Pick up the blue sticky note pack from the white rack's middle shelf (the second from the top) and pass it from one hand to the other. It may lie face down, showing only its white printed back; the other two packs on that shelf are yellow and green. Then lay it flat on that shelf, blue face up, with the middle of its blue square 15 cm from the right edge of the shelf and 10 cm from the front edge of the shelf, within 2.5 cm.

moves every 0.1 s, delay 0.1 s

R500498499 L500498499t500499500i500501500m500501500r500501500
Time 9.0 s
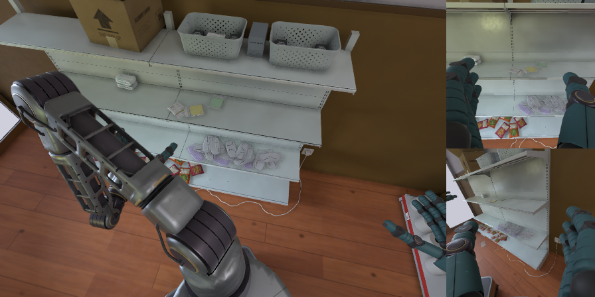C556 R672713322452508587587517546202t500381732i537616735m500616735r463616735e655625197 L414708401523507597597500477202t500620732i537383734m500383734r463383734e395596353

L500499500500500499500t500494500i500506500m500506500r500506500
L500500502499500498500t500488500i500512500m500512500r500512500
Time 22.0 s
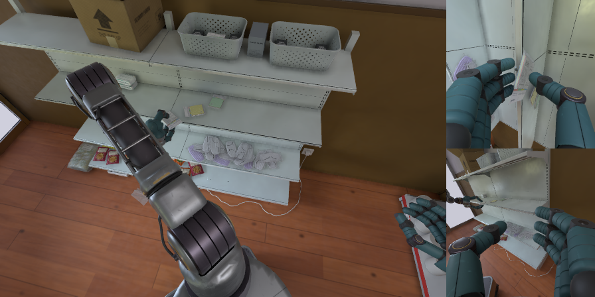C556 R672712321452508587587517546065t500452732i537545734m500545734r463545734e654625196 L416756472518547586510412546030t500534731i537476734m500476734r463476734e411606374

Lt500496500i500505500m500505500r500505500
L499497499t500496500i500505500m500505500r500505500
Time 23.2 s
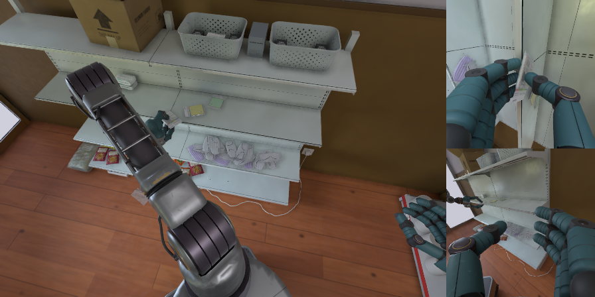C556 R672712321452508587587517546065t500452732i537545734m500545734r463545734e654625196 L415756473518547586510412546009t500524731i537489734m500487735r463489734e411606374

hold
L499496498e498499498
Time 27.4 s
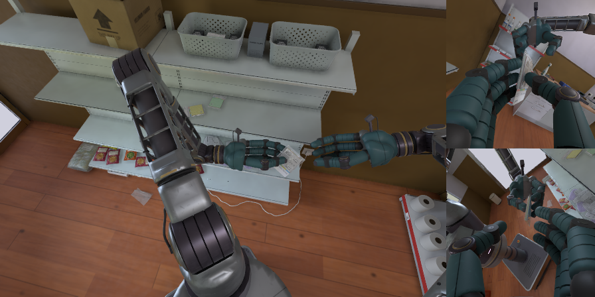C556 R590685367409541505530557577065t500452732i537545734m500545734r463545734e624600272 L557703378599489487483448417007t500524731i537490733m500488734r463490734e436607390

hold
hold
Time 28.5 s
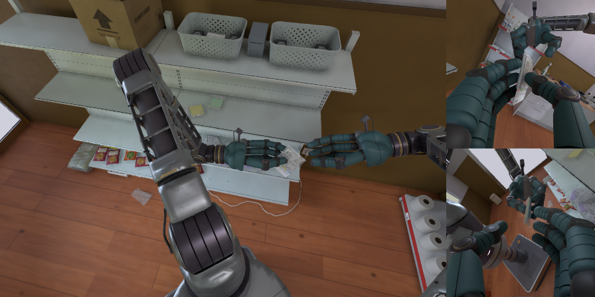C556 R587687368409541505529557577058t500455732i537541734m500541734r463541734e623601273 L558703378599489487483448416007t500524731i537490733m500488734r463490734e436606390

R475514505t500504500i500495500m500495500r500495500
R481511504t500504500i500495500m500495500r500495500
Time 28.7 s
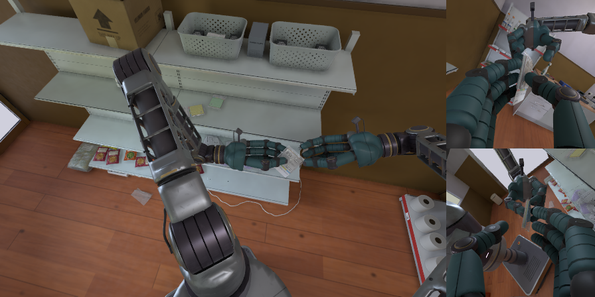C556 R581691370408540504528557577054t500457732i537539734m500539734r463539734e622603275 L558704378599489487483448416007t500524731i537490733m500488734r463490734e436607390

R488505501t500504500i500496500m500496500r500496500
R495501499t500504500i500496500m500496500r500496500
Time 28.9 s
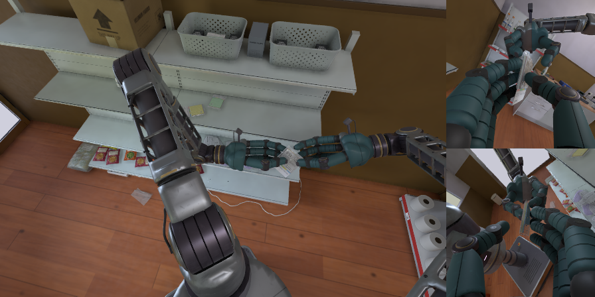C556 R576694371408539503527558577048t500459732i537536734m500536734r463536734e622604277 L558704378599489487483448417007t500524731i537491733m500488734r463489734e436607390

Rt500504500i500496500m500496500r500496500
Rt500504500i500496500m500496500r500496500
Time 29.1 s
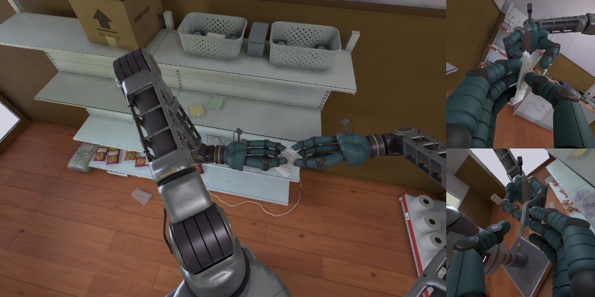C556 R575695371408539503528557577043t500461731i537533734m500533734r463533734e621604277 L558704378599489487483448416007t500524731i537491733m500488734r463489734e436607390

Rt500504500i500496500m500496500r500496500
Rt500504500i500496500m500496500r500496500
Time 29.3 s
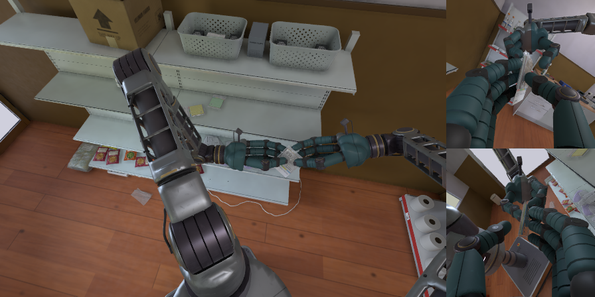C556 R575695371408540504528557577039t500464731i537531734m500531734r463531734e621604277 L558704378599490487483448416007t500524731i537491733m500488734r463489734e436607390

Rt500504500i500496500m500496500r500496500
Rt500504500i500496500m500496500r500496500
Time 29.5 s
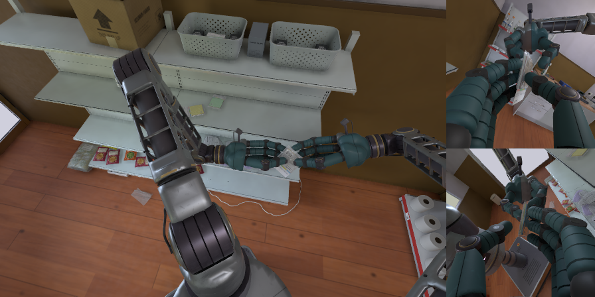C556 R575695371408540504528557577034t500466731i537528734m500528734r463528734e621604277 L558704378599490487483448416007t500524731i537491733m500488734r463489734e436607390

Rt500504500i500496500m500496500r500496500
Rt500504500i500496500m500496500r500496500
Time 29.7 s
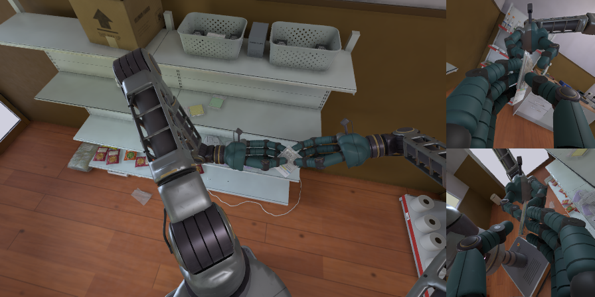C556 R575695371408540504528557577029t500468731i537526734m500526734r463526734e621603277 L558704378599489487483448416007t500524731i537491733m500488734r463489734e436607390

Rt500504500i500496500m500496500r500496500 Li500503499r500504498
Rt500504500i500496500m500496500r500496500
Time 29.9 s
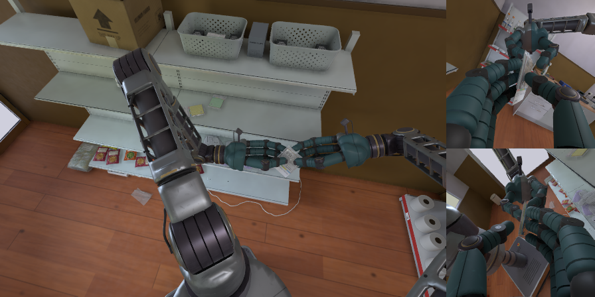C556 R575695371408540504528557577024t500471731i537523734m500523734r463523734e621603277 L558704378599489487483448416007t500524731i537491733m500488734r463489734e436607390

Rt500504500i500496500m500496500r500496500
Rt500504500i500496500m500500501r500496500
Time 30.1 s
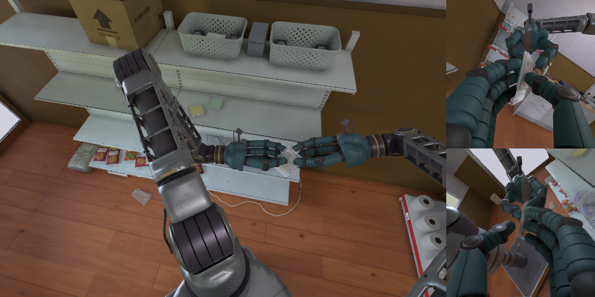C556 R575695371408540504528557577020t500473731i537521734m500521734r463521734e621603277 L558704378599489487483448416007t500524731i537490733m500488734r463490734e436607390

Rt500504500i500496500m500501500r500496500
Rt500504501i500496500r500495500
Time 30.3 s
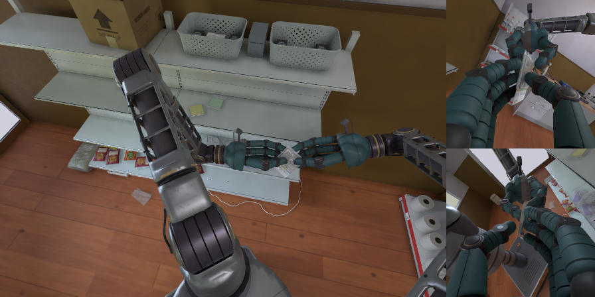C556 R575695371408540504528557577017t500475731i537519734m500520735r463519734e621603277 L558704378599489486483448416007t500524731i537490733m500488734r463490734e436607390

Rt500504501i500496500r500501500
Rt500504500i500495500r500501500
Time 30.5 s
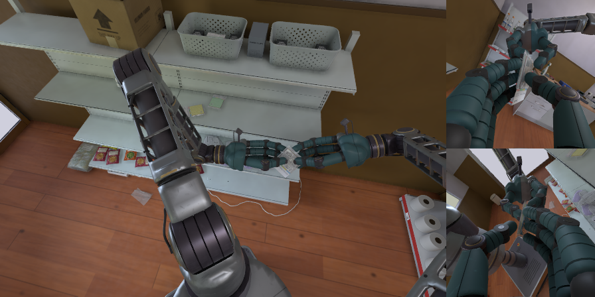C556 R575695371408540504528557577015t500477732i537517734m500521735r463517735e621603277 L558704378599489486483448417007t500524731i537490733m500488734r463490734e436607390

Rt500505500i500495500
Rt500501500i500499500
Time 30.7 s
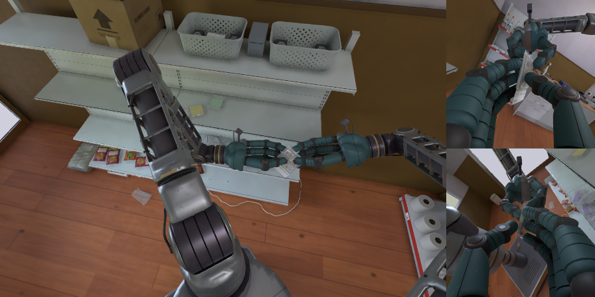C556 R575695371408540504528557577014t500479732i537515735m500521735r463519735e621603277 L558704378598489486483448417007t500524731i537491733m500488734r463490734e436607390

Rt500503499i500498499m500498500r500497499
Rt500507497i500496498m500496499r500495498
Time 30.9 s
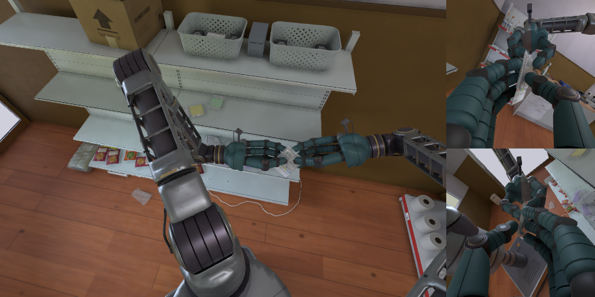C556 R575695371408540504528557577013t500480732i537515735m500521735r463519735e621603277 L558704378599489486483448416007t500524731i537491733m500488734r463489734e436607390

Rt500509496i500494497m500495498r500493498
Rr500494498 Lt500491497m500505498r500503500
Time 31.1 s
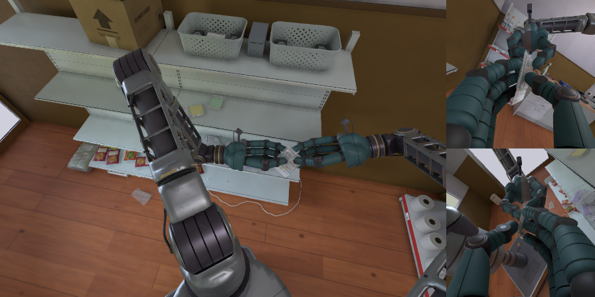C556 R575695371408540504528557577010t500482732i537515735m500520734r463518735e621603277 L558704378599489486483448416007t500524731i537491733m500488734r463489734e436607390

Rt500509497i500493498m500496499r500493498 L500498499t500497499i500501500m500502499r500501500
R499498498i500493498 L499498500t500501500i500499500m500499500r500499500
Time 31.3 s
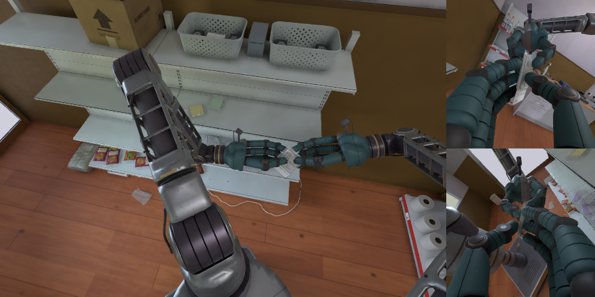C556 R575695371408540504528557577009t500482731i537515735m500519734r463518735e621603277 L558704378599489486483448416008t500524731i537491733m500488734r463490734e436607390

L498499500t500501500i500498500m500498500r500498500
L497499500t500501500i500497500m500498500r500497500
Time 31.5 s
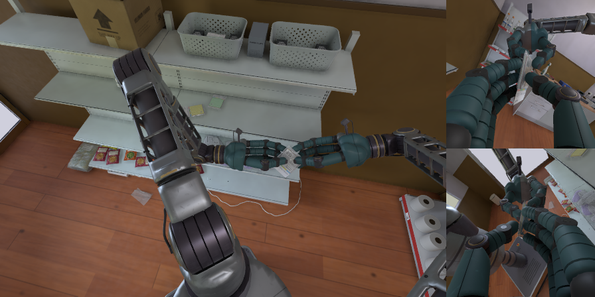C556 R575695372408540504528557577008t500482732i537515735m500519734r463518735e621603277 L557703378599489486483448416010t500526732i537490733m500487734r463489734e436606390

L496499500t500502500i500497500m500497500r500497500
R500498498 L494500502t500505499i500492500m500493500r500492500
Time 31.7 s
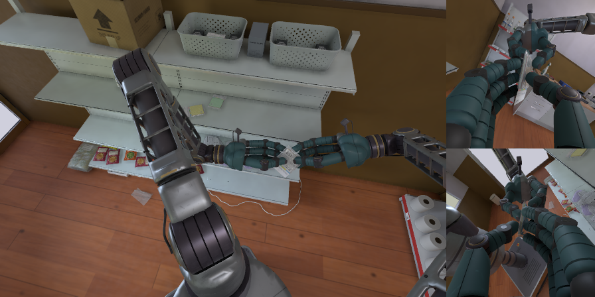C556 R575695371408540504528557577008t500483732i537514735m500519734r463518735e621603277 L557704378599489486483448416013t500527732i537488733m500486734r463487734e436607390

R504496497 L485503506t500511499i500483501m500484500r500483500
R509493497t500504498i500495498m500497499r500495498 L476506510t500512499i500484501
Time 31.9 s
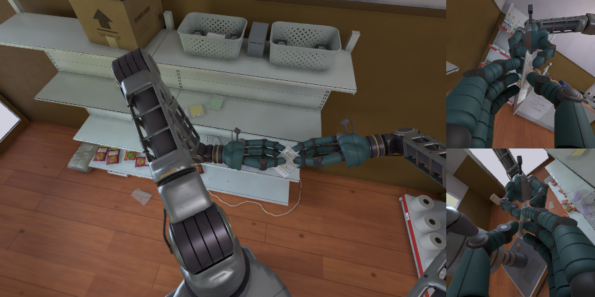C556 R575695371408540504528557577008t500483732i537514735m500519734r463518735e621603277 L555704379599489487483448416021t500531732i537484733m500482734r463483734e436606390

R517491498501500499500 L468509513t500511499i500489501m500490500
R522492500502500498500r500495498 L464510515t500506500r500496500
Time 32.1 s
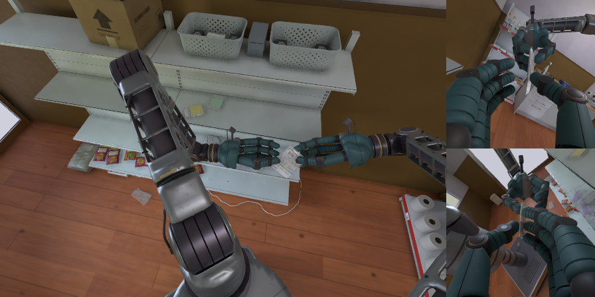C556 R578694371408540504528557577007t500484731i537513735m500519734r463517735e622603276 L549706382599490487483448416039t500539731i537472734m500472734r463472734e434607389

R522496505505501494500t500504498e497497500 L466509515t500499500
R517502509509502489500t500505498i500496498m500496498r500495498 L473507512t500495501i500499500
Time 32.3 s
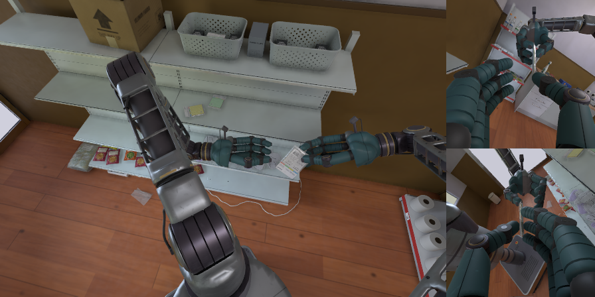C556 R582693371409541505530556578007t500484731i537512734m500519734r463517734e622604276 L543708385599490486483448416044t500542731i537470734m500470734r463470734e432608388

R512505512511503486500t500506498 L481504507t500493500
R510509513512503485500m500495498r500495498 L488502504t500494500
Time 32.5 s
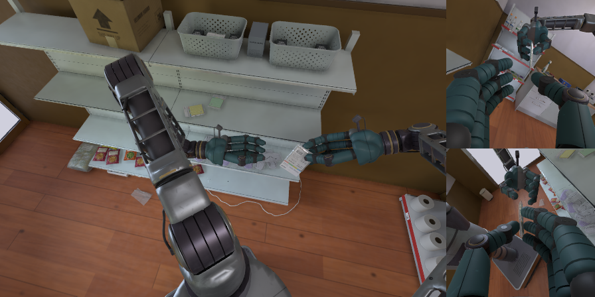C556 R587694375414549510536546581006t500484731i537512734m500519734r463516734e622600275 L536710388599490486483448417042t500539732i537470734m500469734r463470734e430609388

R508511514512504485500 L495500501
R506512515512504485500 Lt500497500
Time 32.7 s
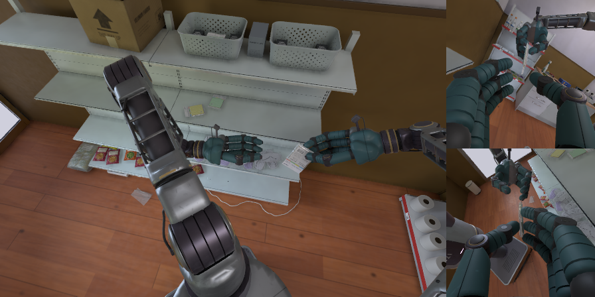C556 R590697378420557517542534584006t500484731i537512734m500519734r463516734e621595273 L534711390599490486483448417038t500535731i537470734m500469734r463470734e429610388

R504512515512504485500
R503512515512504485500 L500498498
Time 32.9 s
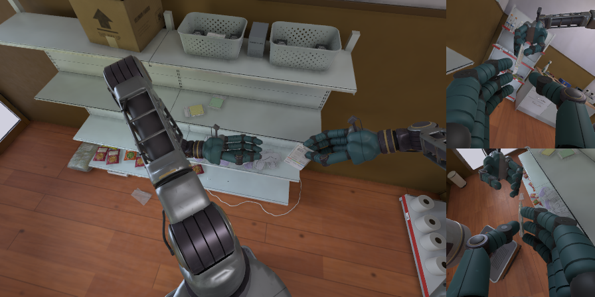C556 R591700382426563524547522585006t500484731i537512734m500519734r463516734e620590271 L534711390599489486483448417037t500534731i537470734m500469734r463470734e429611388

R502512514511504485500
R501513514511504484500
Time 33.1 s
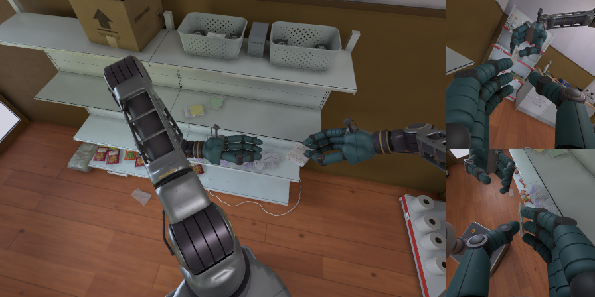C556 R592704386434568531550510586006t500484731i537512734m500519734r463516734e619586269 L534711390599489486483448416036t500533731i537470734m500469734r463470734e429611388

R500513515512504484500
R500513515512504485500
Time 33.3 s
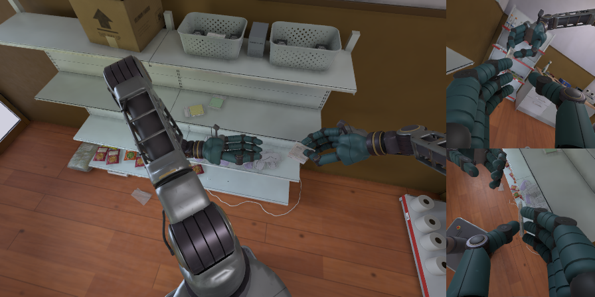C556 R593707390442572538553497585006t500484731i537512734m500519734r463516734e618582267 L534711390599489487483448416036t500533731i537470734m500469734r463470734e429611388

R500514514512504485500
R500514514512504485500
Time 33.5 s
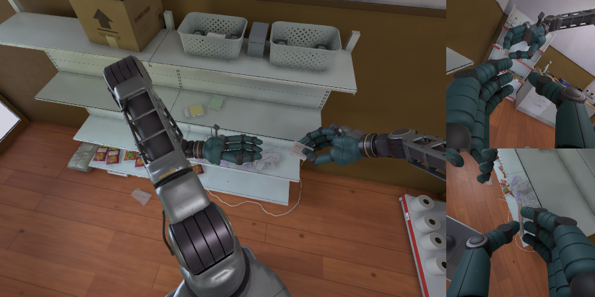C556 R593710394451574546554484583006t500484731i537512734m500519734r463516734e618580265 L534711390599489487483448416036t500533731i537470734m500469734r463470734e429611388

R499514514512504485500
R499514514512504486500
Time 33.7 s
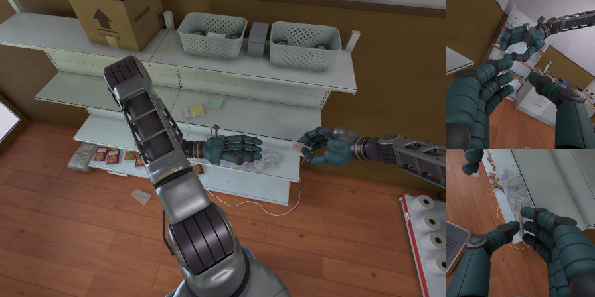C556 R594714398461575554553471579006t500484731i537512734m500519734r463516734e618579264 L534711390599489487483448416036t500533731i537470734m500469734r463470734e429611388

R499515514512504486500
R499516515512504486500
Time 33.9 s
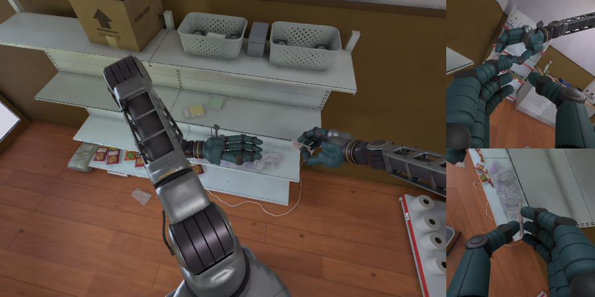C556 R594718401470573561552459575006t500484731i537512734m500519734r463516734e620580263 L534711390599489487483448416036t500533731i537470734m500469734r463470734e429611388

R498516515512504486500
R498516514512504486500
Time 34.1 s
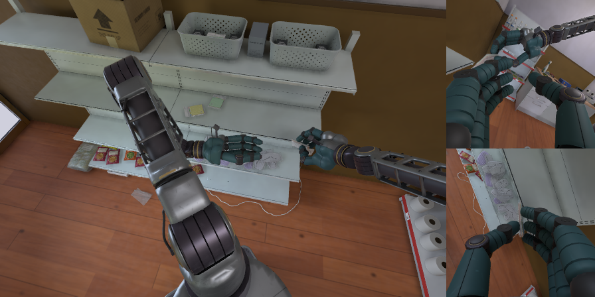C556 R594721405479571568548447570006t500484731i537512734m500519734r463516734e623584263 L534711390599489487483448416036t500533731i537470734m500469734r463470734e429611388

R499516514512504486500
R498516515512503486500
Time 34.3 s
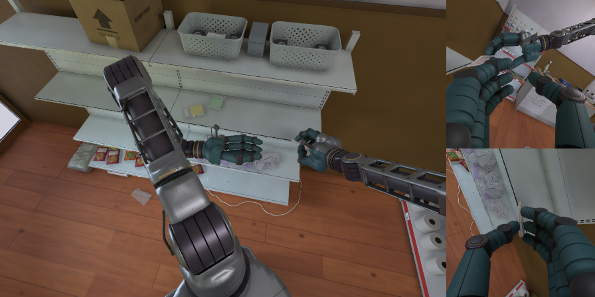C556 R595725409489567574544437564006t500484731i537512734m500519734r463516734e626591263 L534711390599490487483448416036t500533731i537470734m500469734r463470734e429611388

R498516516513503486500e515555510
R498517516513503486500e511559513
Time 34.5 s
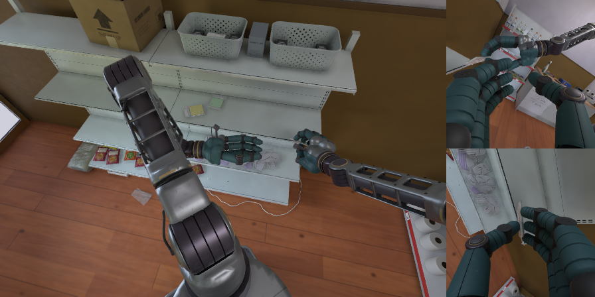C556 R595728413497561579538427558006t500484731i537512734m500519734r463516734e629599265 L534711390599490487483448416036t500533731i537470734m500469734r463470734e429611388

R498517515513504486500e506558515
R498517515513504486500e500557518
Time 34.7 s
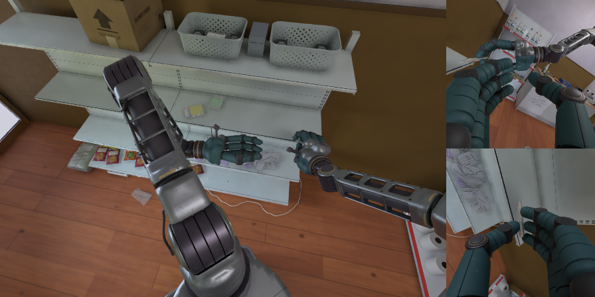C556 R595732417505554584531419550006t500485731i537512734m500519734r463516734e631610268 L534711390599490487483448416036t500533731i537470734m500469734r463470734e429610388

R499518515513503486500e495557520
R499519515513503486500
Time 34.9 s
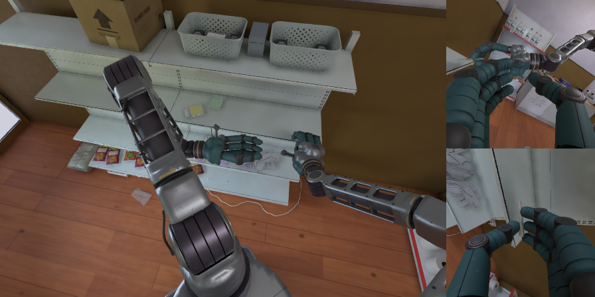C556 R595736421512545588523412542006t500485731i537512734m500519734r463516734e631621271 L534711390599490487483448416036t500533731i537470734m500469734r463470734e429610387

R498520514513503487500
R498521513511503488500
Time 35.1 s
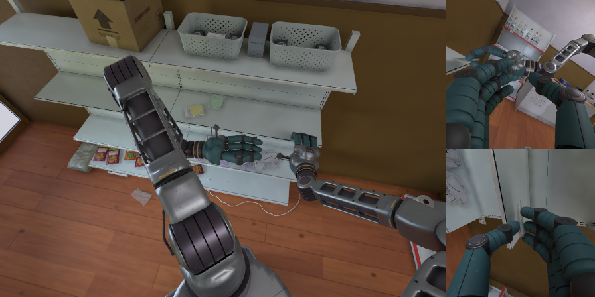C556 R596740424518536592514407534006t500485731i537512734m500519734r463516734e629632275 L534711390599490487483448416036t500533731i537470734m500469734r463470734e429611387

R499524512507503492500i500496499m500494498
R500526510
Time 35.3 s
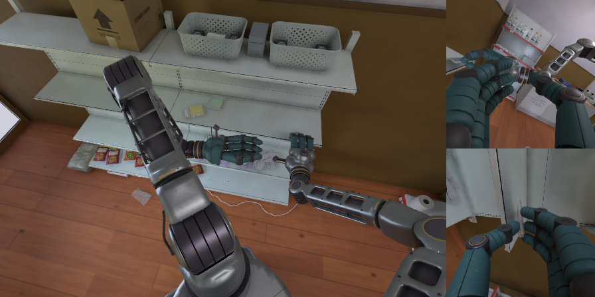C556 R596744427522528593507404527006t500485731i537512734m500519734r463516734e626642279 L534711390599490487483448416036t500533731i537470734m500469734r463470734e429611387

R499520506
R499513501
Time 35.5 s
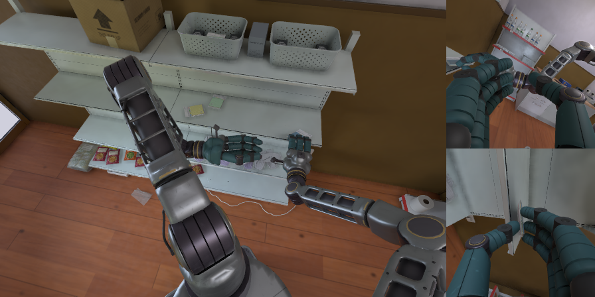C556 R596750430524526594506403525006t500484731i537512734m500518734r463516734e623649282 L534711389599490487483448416036t500533731i537470734m500469734r463470734e429611387

R499506498
Rt500503499i500498499m500496498r500497499
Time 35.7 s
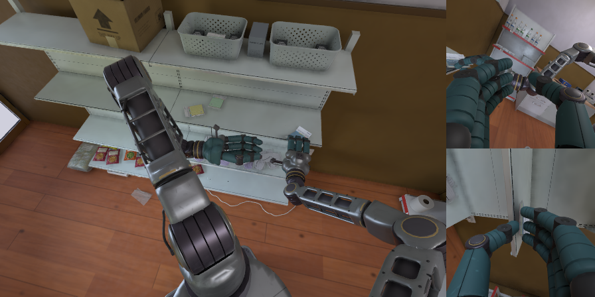C556 R596753430524526594506403525006t500483731i537512734m500518734r463515734e622652283 L534711389599490487483448416036t500533731i537470734m500469734r463470734e429611387

R500499499
hold
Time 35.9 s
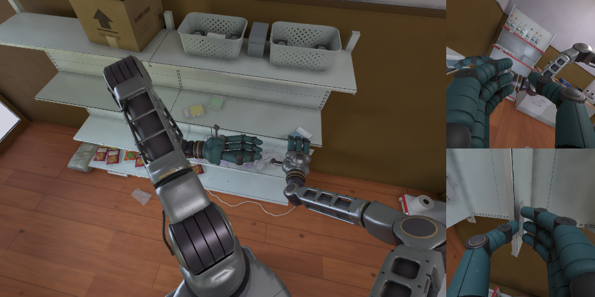C556 R596753430524526594506403525007t500483732i537512734m500518734r463515734e622653283 L534711390599489487483448416036t500533731i537470734m500469734r463470734e429611387

R499498499m500497499
hold
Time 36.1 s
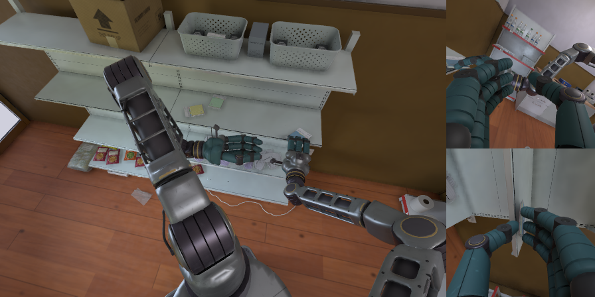C556 R596753430524526594506403525007t500482732i537512734m500518734r463515734e622653283 L534711390599489487483448416036t500533731i537470734m500469734r463470734e429611387

hold
R499497499
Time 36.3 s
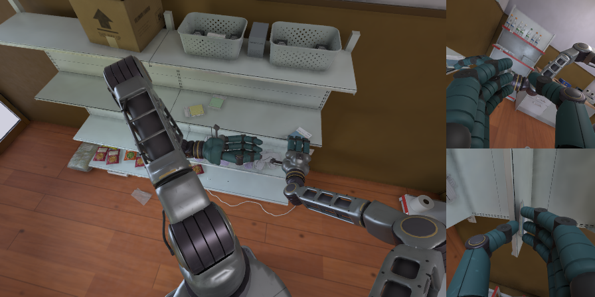C556 R596753430524526594506404525007t500482732i537512734m500518734r463515734e622652283 L534711390599489487483448416036t500533731i537470734m500469734r463470734e429611387

hold
hold
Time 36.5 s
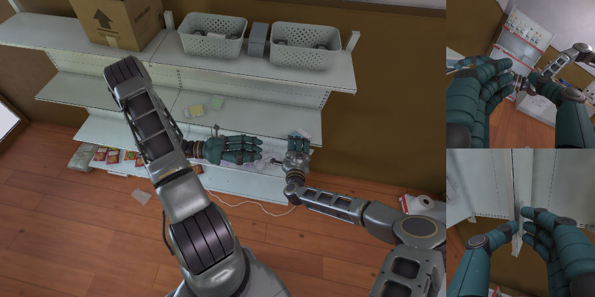C556 R596753430524526594506404525007t500482732i537512734m500518734r463515734e622652283 L534711390599489487483448416036t500533731i537470734m500469734r463470734e429611387

hold
R500499499
